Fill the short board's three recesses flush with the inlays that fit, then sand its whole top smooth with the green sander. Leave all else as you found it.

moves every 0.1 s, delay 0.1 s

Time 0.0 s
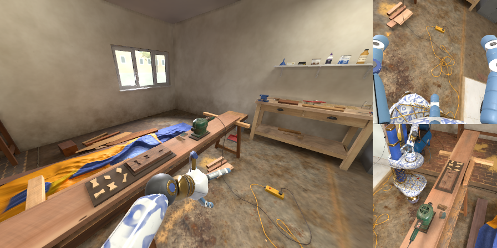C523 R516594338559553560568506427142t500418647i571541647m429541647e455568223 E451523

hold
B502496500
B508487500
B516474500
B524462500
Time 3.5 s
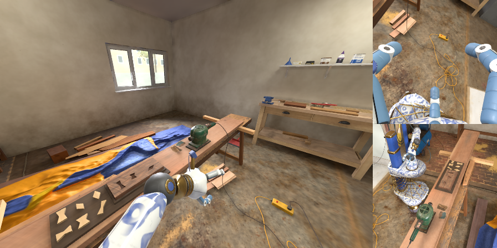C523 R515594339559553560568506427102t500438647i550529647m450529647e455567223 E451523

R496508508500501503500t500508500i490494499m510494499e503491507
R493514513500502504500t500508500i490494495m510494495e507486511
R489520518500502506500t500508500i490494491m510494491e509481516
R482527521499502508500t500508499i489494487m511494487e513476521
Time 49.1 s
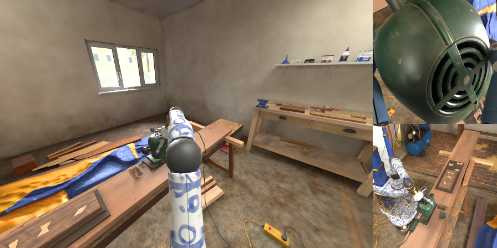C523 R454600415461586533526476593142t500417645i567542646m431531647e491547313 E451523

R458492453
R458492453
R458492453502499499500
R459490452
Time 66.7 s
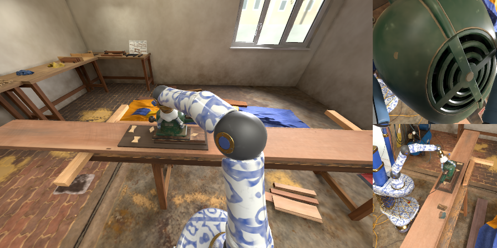C539 R472604390503586550588474539140t500418645i575540642m441532649e520540294 E501539

Rt498537506
R503500501t498537506
R498501501t498537506m549480495
R490501501t498537506
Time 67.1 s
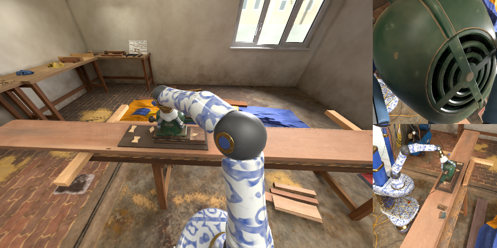C539 R472604390503586550588474539140t500418645i575540642m441532649e519540295 E501539

R481501502t498537505i449474506
R476500502t498535505i450472506
R478498502t498533504i452467506m551478496
R487497501t498533504
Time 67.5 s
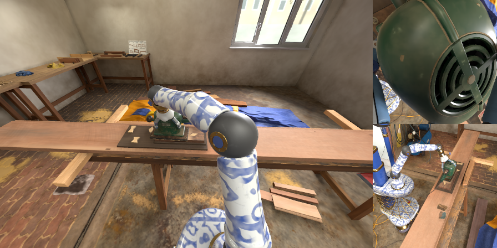C539 R466604391503587550589474539140t500422647i572545642m438535648e516542297 E501539

R499496500t498533504
R510496499t497533504m552479496
R519496498t497534504m553479495
R524497498t497535505m552480495
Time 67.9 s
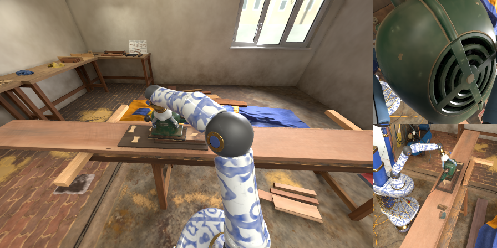C539 R465604391503586550589474539140t500420646i573543642m439533648e516542297 E501539

R522499499t497536505i450472506m551481495
R512500500t497536505
R501501500t497536505
R491501501t497536505
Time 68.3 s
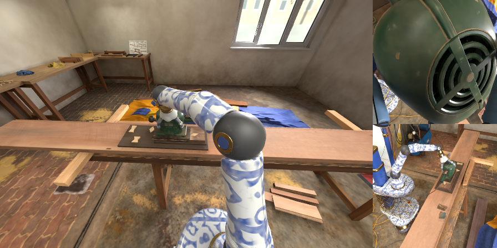C539 R472604390503586550588474539140t500419646i574541642m440533649e519540295 E501539

R482501502t497536505
R477499502t497535505i450470506m550480495
R478498501t497533505i451466506
R487497500t497533504
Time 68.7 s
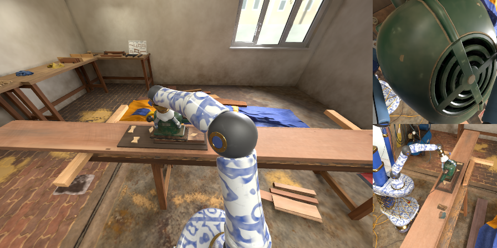C539 R467604391503587550589474539140t500422647i573545642m438535648e516542297 E501539

R499496500t497533504m552480496
R510496500t497533505
R519496502t497534505
R524497503t497535505m552482495
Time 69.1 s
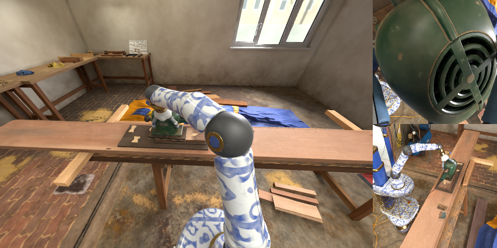C539 R465604391503586550589474539140t500420646i573543642m439533648e516542297 E501539

R523499505t497536505i450470506
R513500506t497536505
R501501507t497536505
R491501508t497536505
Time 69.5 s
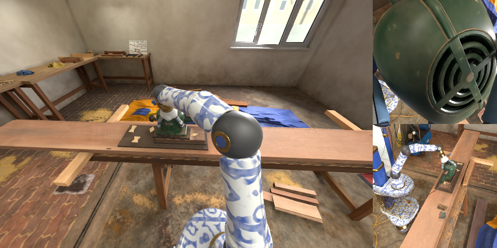C539 R472604392503586550589474539140t500419646i574541642m440533649e519541296 E501539

R482501510t497535505
R478500508t497535505
R478499505t497534505i451466506m552482496
R488497502t497534505m552482496
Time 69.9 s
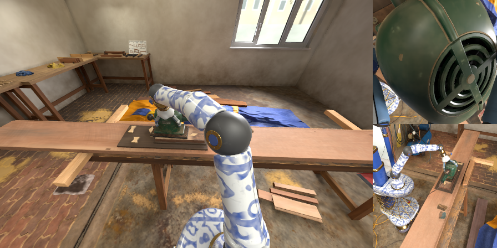C539 R467604395504586550589474538140t500421646i573544642m438534648e515544300 E501539

R499496500t497533505
R510496499t497534505
R519497498t497534505m553482495
R524498498t497535505
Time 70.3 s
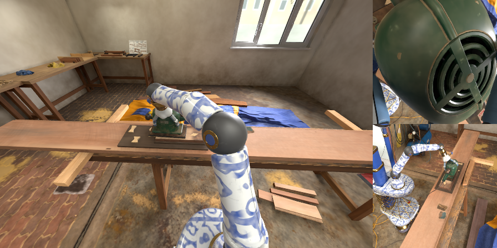C539 R466604395503587550589475539140t500420646i574542642m439533648e515544300 E501539

R523499499t497535505i449470506
R512500500t497535505e510496496
R501501501t497535505
R491501501t497535505
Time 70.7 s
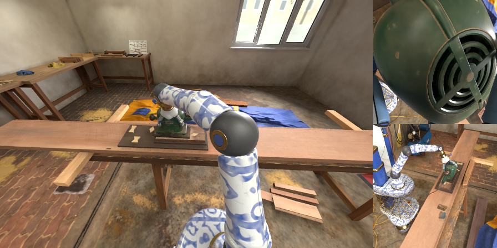C539 R472604395503586550588474539140t500419646i575541642m440533649e519542298 E501539

R482501502t497535505
R476500502t497534505i449468506m551482496
R477498502502499500500t497533505m552482496
R487497500t497533505i449466506
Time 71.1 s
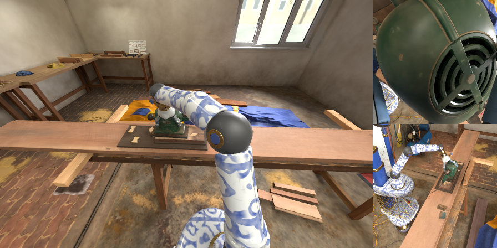C539 R467604395503587550589475539140t500422647i573543642m439535648e516544301 E501539

R499496500t497533505
R510496499t497533504
R519497498t497533505m554482495
R524498498t497534505
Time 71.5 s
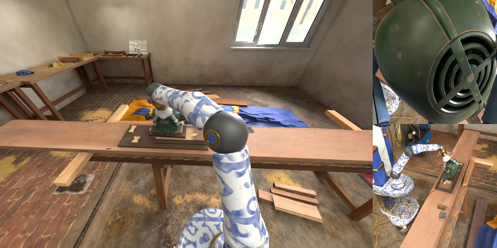C539 R466604395503587550588475539140t500420646i574542642m439533648e516544301 E501539

R523499499t497535505
R515500500t497535505
R509500500t497535505i447470505
Rt497535505
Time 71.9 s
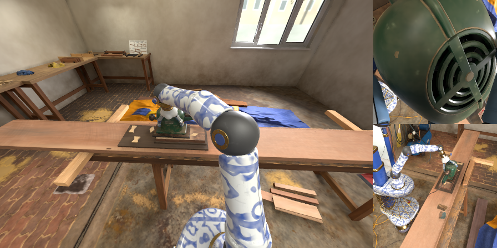C539 R472604395503586550588474539140t500419646i575540642m441533649e519542298 E501539

Rt497535505
Rt497535505i446472505m551483494
Rt497535505
Rt497535505
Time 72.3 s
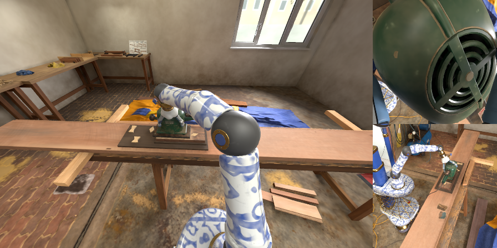C539 R472604395503586550588474539140t500418645i576539642m441532649e519542298 E501539

Rt497535505
Rt497535506
R504500501t497535506
R499501501t497535506i445473506
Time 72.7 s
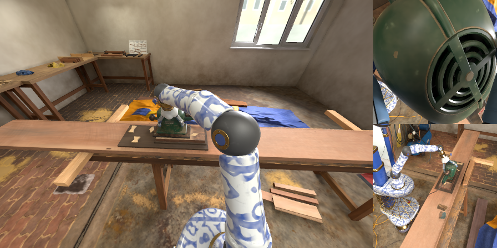C539 R472604395503586550588474539140t500418645i576539642m441532649e519542298 E501539

R492501501t497535506
R483501502t497535506m549483495
R477500503t497534505i446470505
R477499502t497533504i448466505m551483496
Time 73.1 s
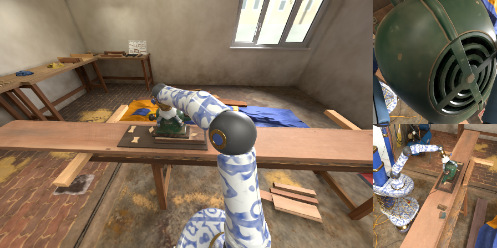C539 R469604395503586550588474539140t500421647i573544642m438534648e517543300 E501539

R485498500t497532504
R497496499t497532504i448465505
R508496499t497532504
R517497499t497532504i448465505m554483495
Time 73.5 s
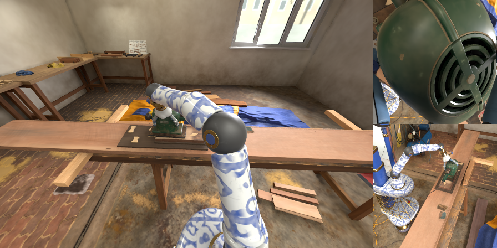C539 R465604395503587550588475539140t500422647i572544642m438534648e514545301 E501539

R523497498t497533504
R523499499t497534505i447468505m553484495
R516500500t497534505i446469505
R504501500t497534505
